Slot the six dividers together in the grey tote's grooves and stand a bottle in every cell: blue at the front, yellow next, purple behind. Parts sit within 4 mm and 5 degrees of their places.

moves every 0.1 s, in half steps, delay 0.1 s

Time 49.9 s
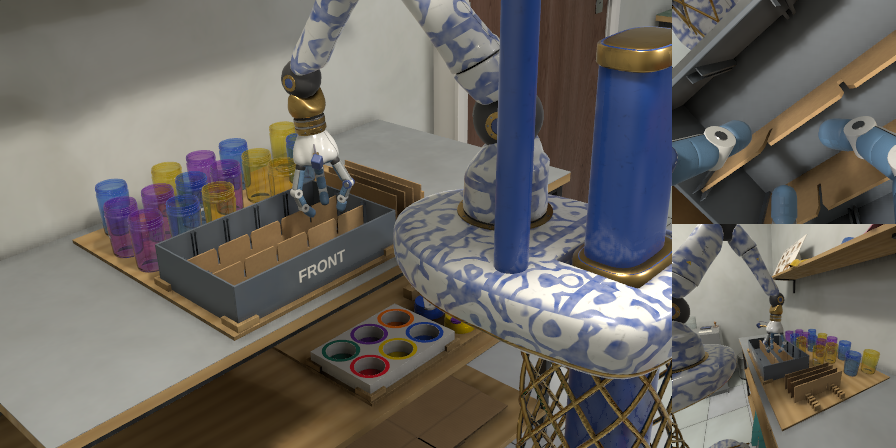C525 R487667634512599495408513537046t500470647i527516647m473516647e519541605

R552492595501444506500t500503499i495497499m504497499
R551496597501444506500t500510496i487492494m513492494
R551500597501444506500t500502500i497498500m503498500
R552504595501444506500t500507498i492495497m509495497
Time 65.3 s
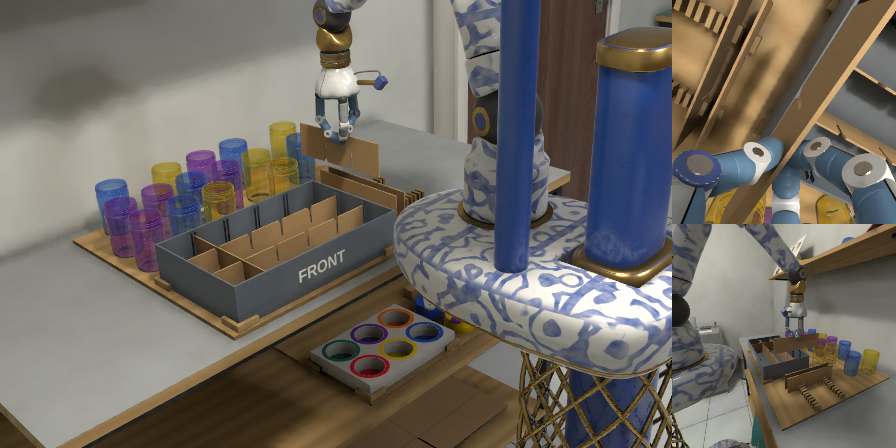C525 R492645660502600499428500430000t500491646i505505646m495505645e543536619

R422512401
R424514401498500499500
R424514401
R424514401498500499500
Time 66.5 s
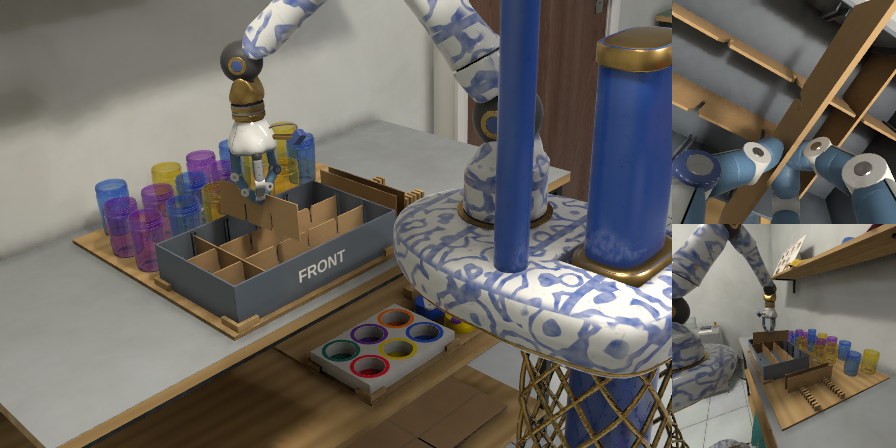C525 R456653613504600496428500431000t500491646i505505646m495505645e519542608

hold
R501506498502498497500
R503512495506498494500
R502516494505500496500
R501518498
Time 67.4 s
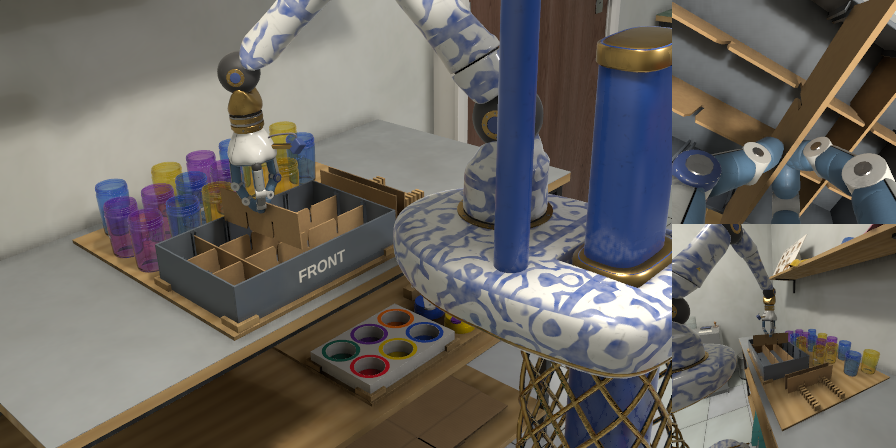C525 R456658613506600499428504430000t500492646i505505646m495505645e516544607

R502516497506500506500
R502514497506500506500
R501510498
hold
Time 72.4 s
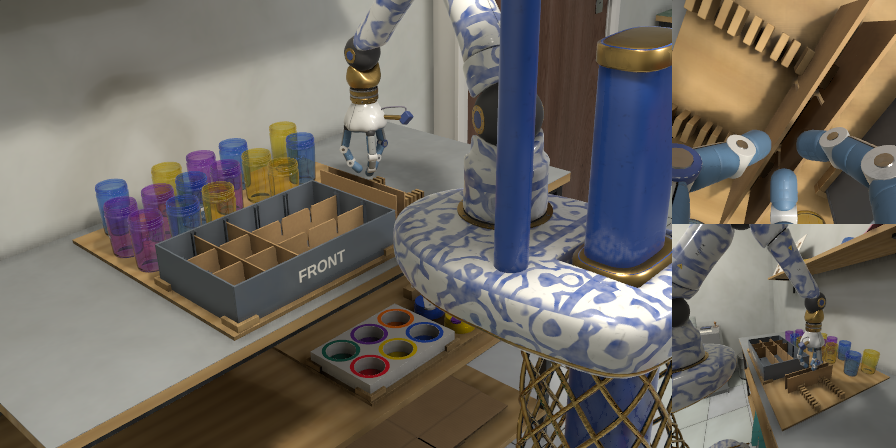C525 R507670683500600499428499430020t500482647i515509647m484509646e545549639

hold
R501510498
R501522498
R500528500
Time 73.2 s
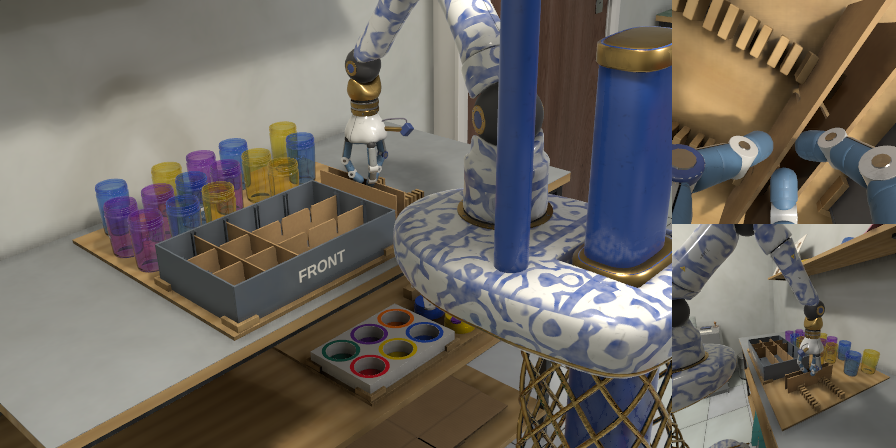C525 R507677682500600499428499430017t500484647i514508647m485508646e543553642

Rt500505500i495497500m504498500
Rt500505500i495497499m504498500
Rt500501500i495497499m504498500
Rt500499499i499499499m504497500
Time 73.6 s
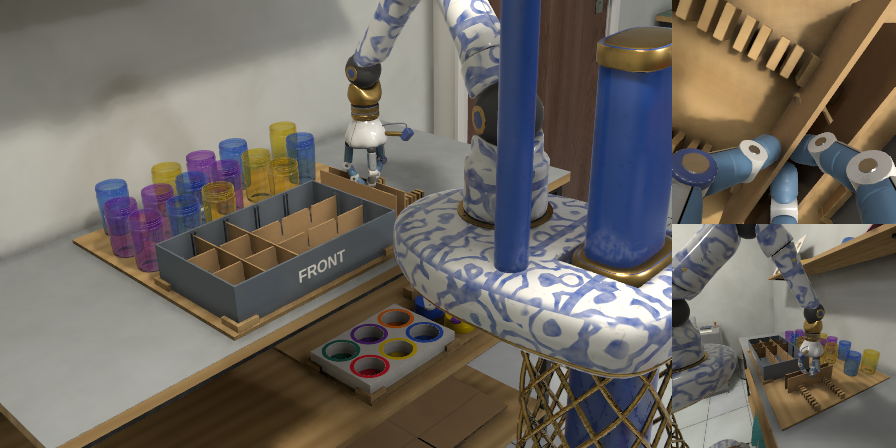C525 R507678682500600499428499430007t500489647i509506647m490506647e542554643

Rt500499499m504497500
Rm505497500
Rt500505498i495496497m504497497
Rt500513493i485491490m513492490
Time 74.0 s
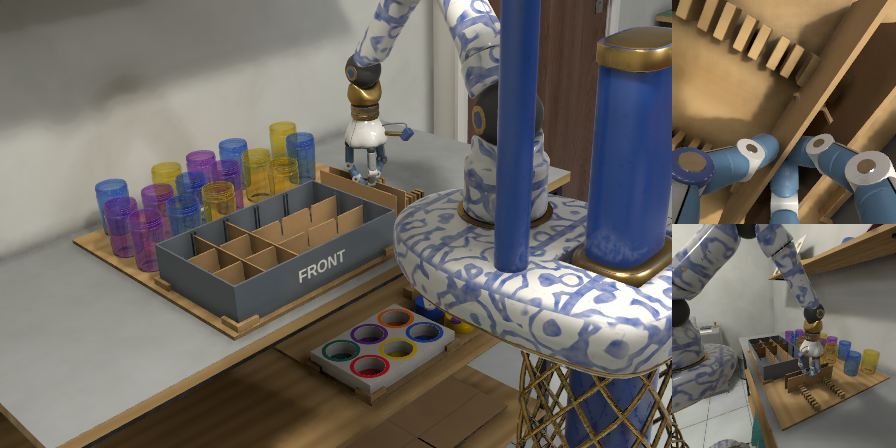C525 R507678682500600499428500430004t500487647i508505647m493504647e542554643

R500496500t500520488i476486482m521487482
R500482500t500521487i475485480m524486480
R498466499t500520488i476486481
R498450496
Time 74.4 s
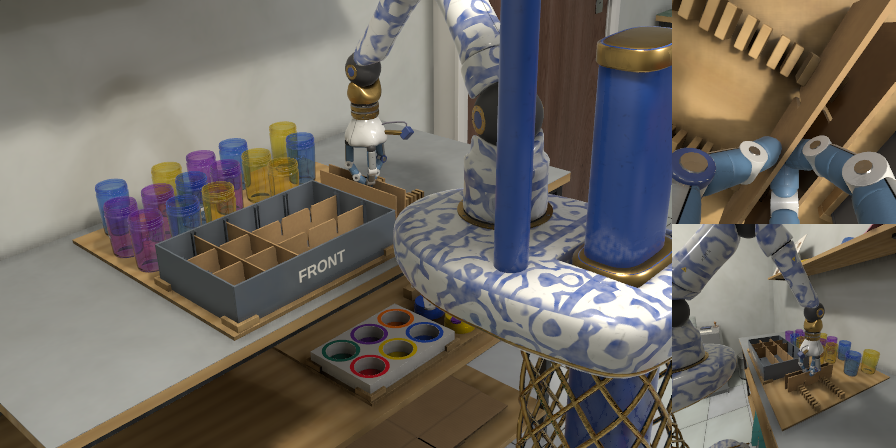C525 R507677682500600499428500430000t500490645i505503645m495503645e543553642

R497434493
R493408486498500499500
R487390479
R485396480498500499500
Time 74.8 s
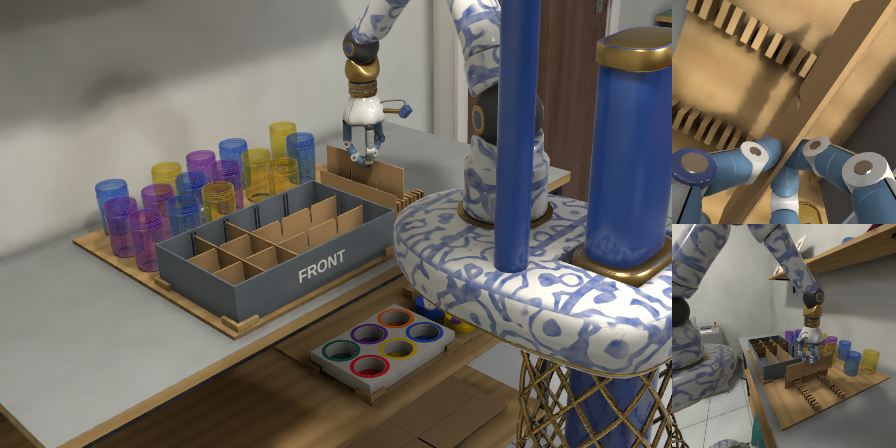C525 R506662681500600499428500430000t500490645i505504645m495504645e546545635

R486418481
R482454476497500498500
R474484463
R456502439
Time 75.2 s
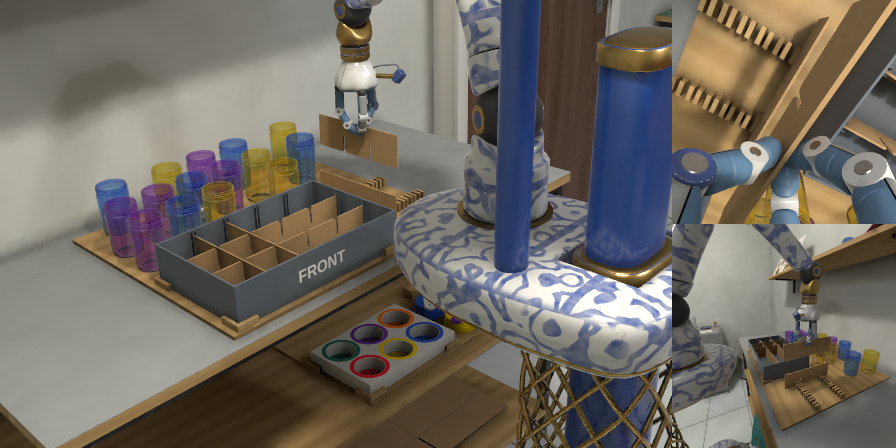C525 R503645676501600499428500430000t500490645i505504645m495504645e548538626

R441510412498498499500
R431514395497498498500
R426516392
R427516393
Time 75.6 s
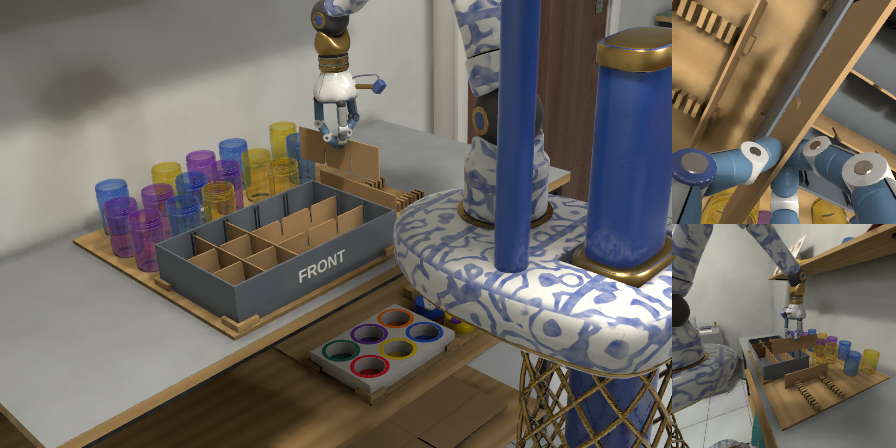C525 R491647659502600497429500430000t500490645i505504645m495504645e542536620

R428514392498500499500
R432514397497500498500
R439514411
R458516440
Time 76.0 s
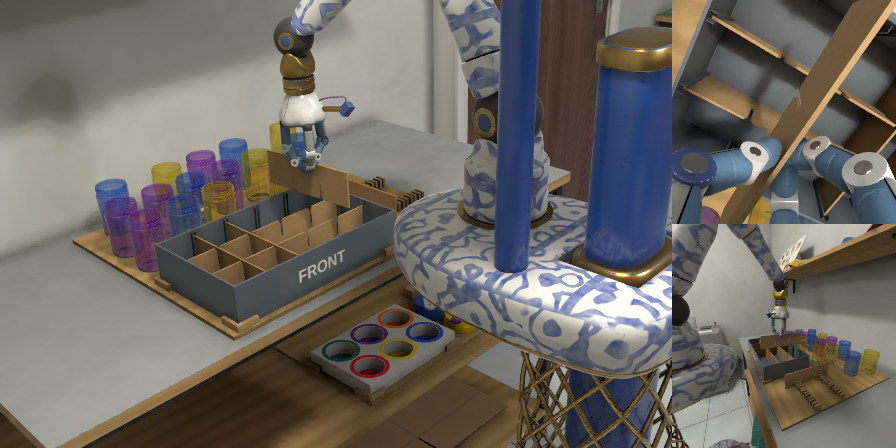C525 R476650636504600497429501430000t500490645i505504645m495504645e534537615

R478518468
R492510487
hold
R500500500
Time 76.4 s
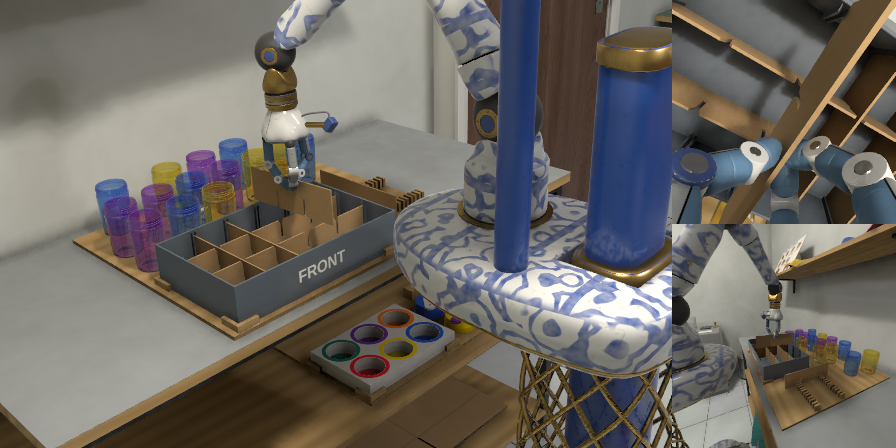C525 R470653627504600496429500430000t500490645i505504645m495504645e529539614

hold
hold
R502506497501500498500
R502514494502502497500
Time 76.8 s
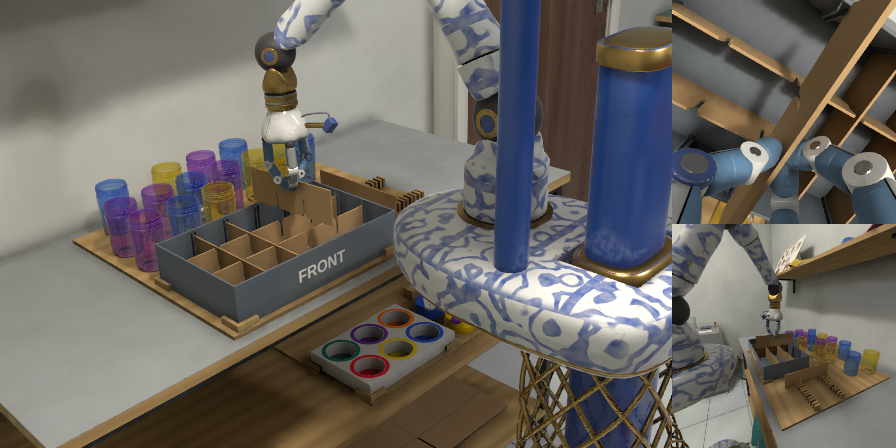C525 R470653627504600496429500430000t500490645i505504645m495504645e529539614

R499518497502502497500
R499518502499500497500
R498514503
R495512504502500501500
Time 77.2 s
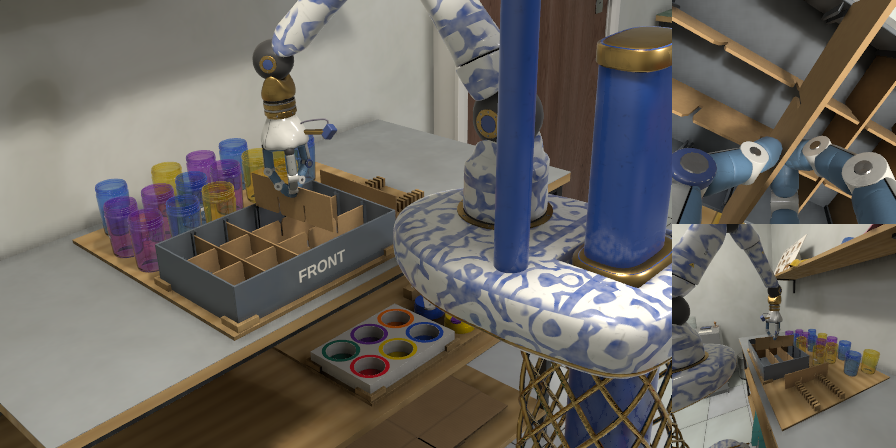C525 R470657626506600497428502431000t500490645i505504645m495504645e526540615

R497512501505500503500
R502512497506500506500
R504514498506500506500
R504516498504500505500
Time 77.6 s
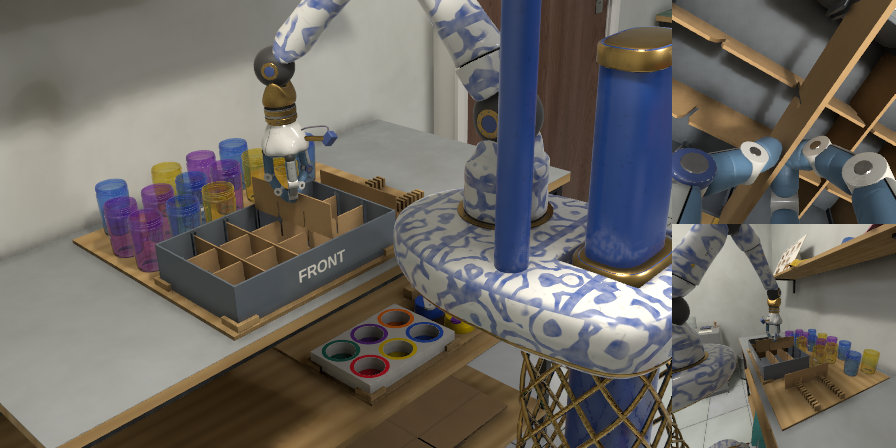C525 R470660626504600499428502431000t500490645i505504645m495504645e525541614

R501510498503500502500
R500504500
hold
hold
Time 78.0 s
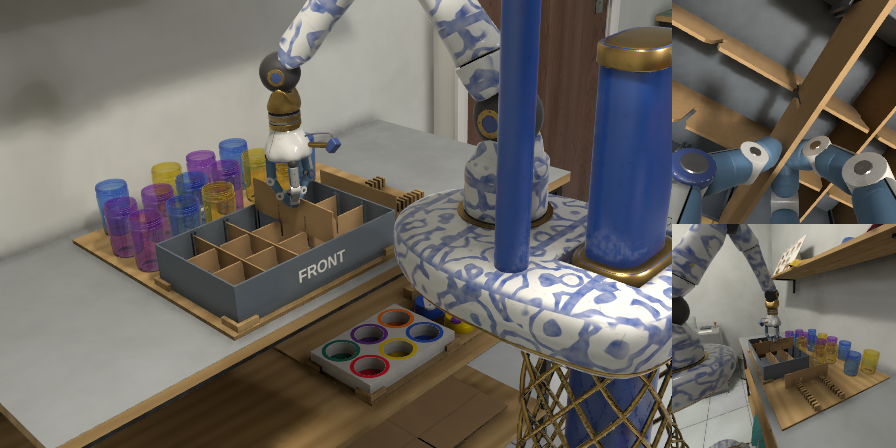C525 R471661626502600501428502431000t500490645i505504645m495504645e525540613

R499504502t500510495i487492492m512493492
R499506502t500500499i499500500m501500500
R499504502t500499500i501500500m499500500
R499500502t500499500i501501500m499501500
R499498502t500499500i501501499m498501499
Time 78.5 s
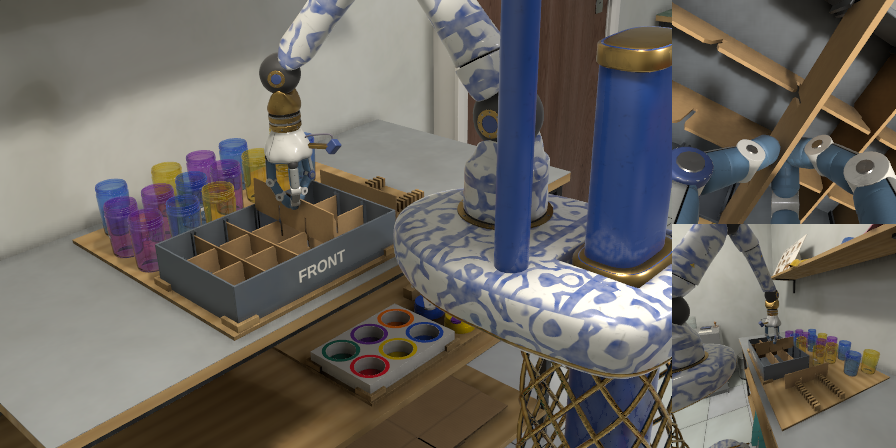C525 R470662626502600501428502431003t500488646i507505646m494505646e525541613

R500494500t500498499i502501499m498501499
R500482500t500491500i508504500m491505500
R502468501t500485500i514508501m486507501
R503460507t500482501i518510501m482509501
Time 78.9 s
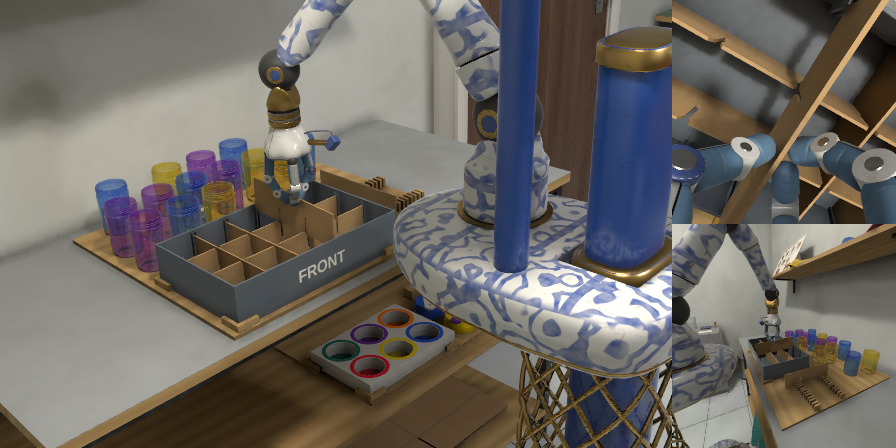C525 R470659626502600501428502431013t500483646i511507645m489507645e526540613

R502462516499500502500t500482501i518510501m482510501
R502478530496500502500t500489500
R505496539496500502500t500495500m492504500
R503510528
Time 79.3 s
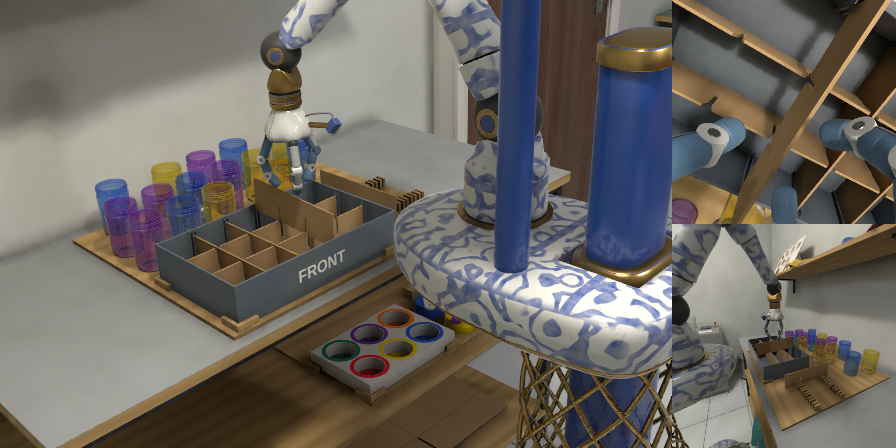C525 R471653630501600500428501431055t500463646i530518647m470518647e530538613

R501518510
R501526503
R502534501
R500546500
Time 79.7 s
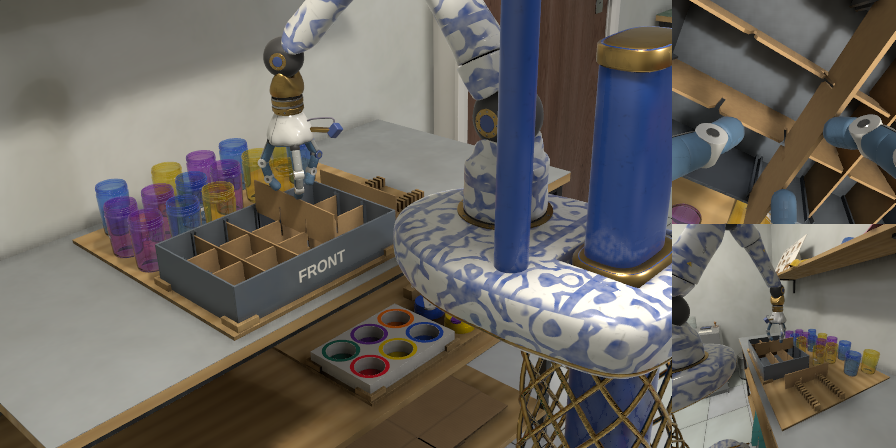C525 R471658633500600499428500430057t500463646i532518647m468518646e529539616

R500556500i501500500
R500558500
R501552498m500501501
R501538498i502500501
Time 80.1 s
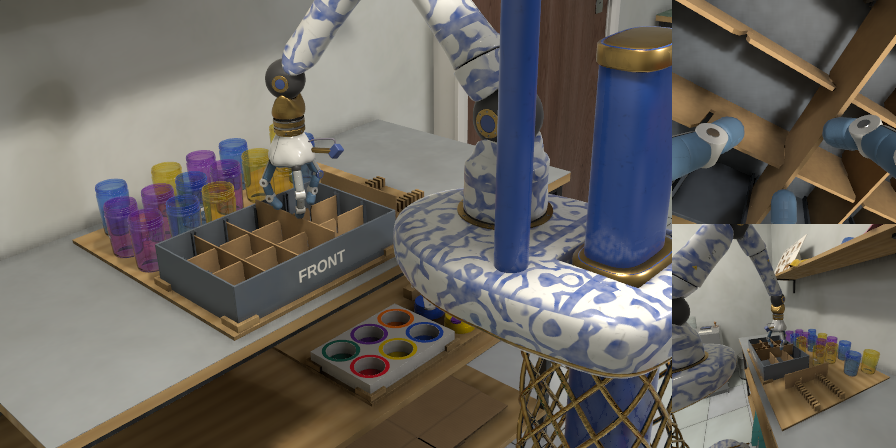C525 R471669633500600499428500430057t500463646i531518646m468518646e524544619

R501526498i502500501
R502514501i503500501
hold
hold
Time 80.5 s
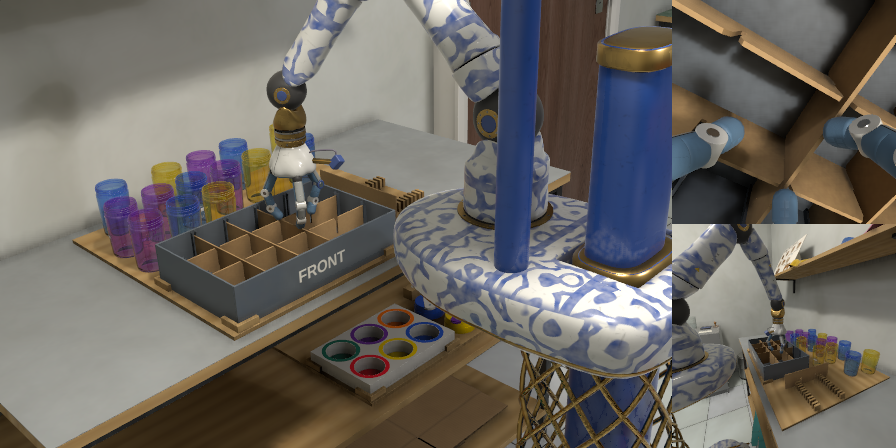C525 R471672633500600499428499431057t500463646i532518646m469519646e521547621

Ri502500501
R502502501m498500501
R505492503
R512482515t500503500i499498500m501498500
R530476542t500508500i492496499m508495499
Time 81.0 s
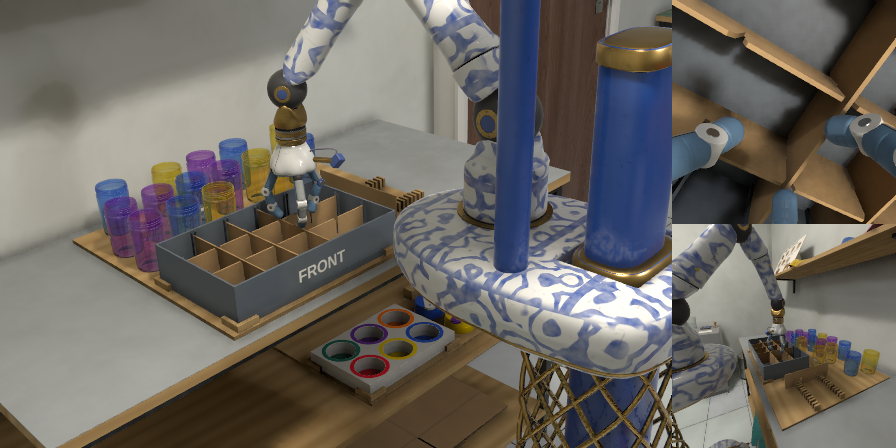C525 R471671634500600499428500431059t500463646i533518647m468519647e522546621

R548478568t500512500i488494499m511493499
R564480591t500512500i489494500m511494500
R572482604t500511500i490494500m510494500
R576488606t500503499i496498499m504498499
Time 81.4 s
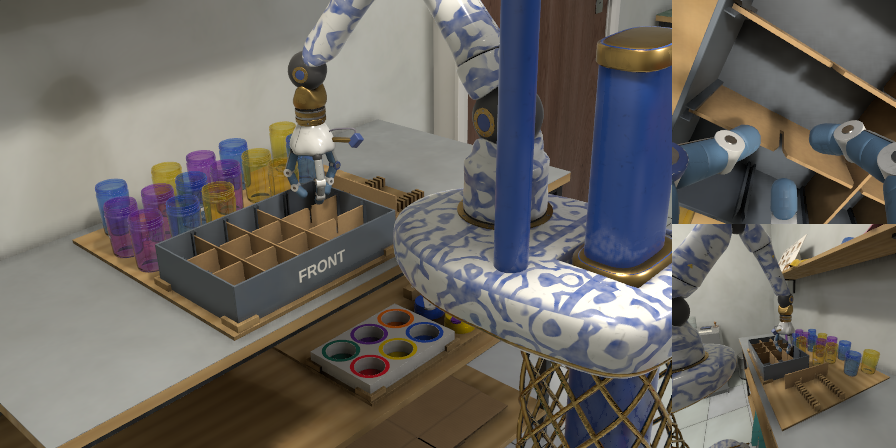C525 R482667650500600499428500430034t500476647i522513647m478513647e530544625

R576496606t500510496i487493494m513493494
R570506600t500502500i497498500m503499500
R561512589t500507498i492495497m508495497
R542516560t500497502i504502503m496502503
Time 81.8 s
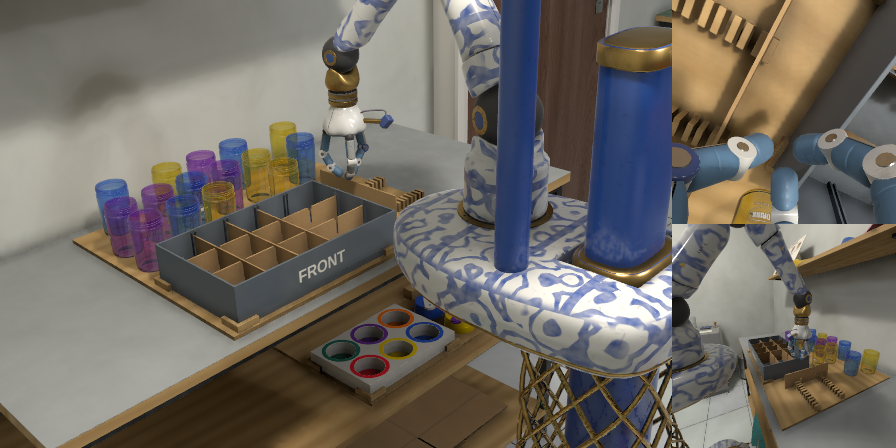C525 R498667672500600499428499430016t500483645i514508645m487508644e541546634

R522518532t500502500i497498499m503498499
R508512513t500508497i489494495m510494495
Rt500498501i502501501m497501501
Rt500496502
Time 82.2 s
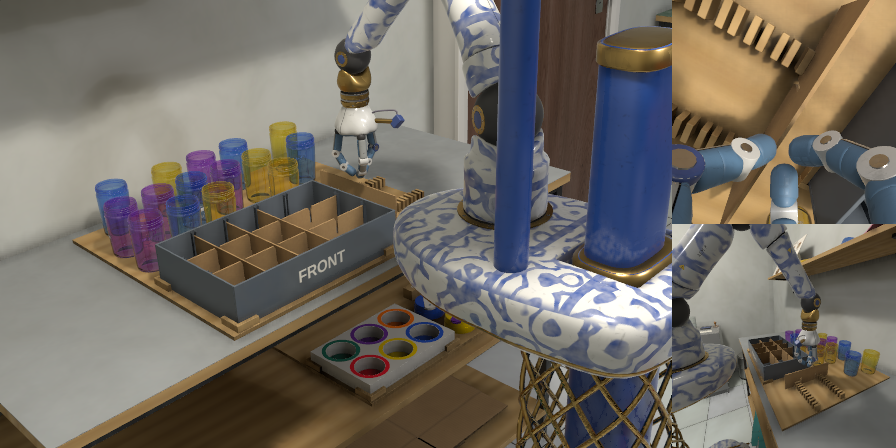C525 R502670678500600499428500430005t500488644i508505643m492505643e543549639

Rm492505504
hold
Ri502501501
R498506499
R497518501
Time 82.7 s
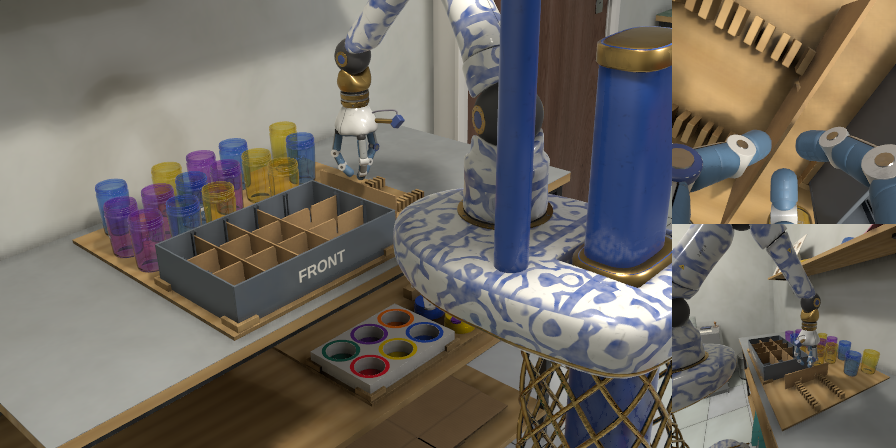C525 R502670678500600499428500430020t500482647i515509646m484509646e543549639

R496528502
R499530502
R500530500t500505500i496498500m504498500
R500526500
